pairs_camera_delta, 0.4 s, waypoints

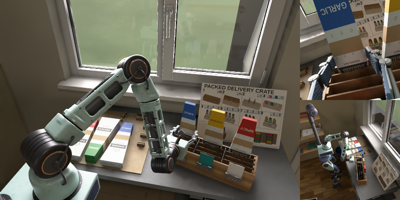R 170 149 1043, 44 -29 85, 89 25 -38, 76. Base. Camera 846, -1 -84 -55

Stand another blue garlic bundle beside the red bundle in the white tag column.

position x=+0 y=+0 z=+0 grip=+21 | base forward=+0 left=+0 turn_left=+0.0
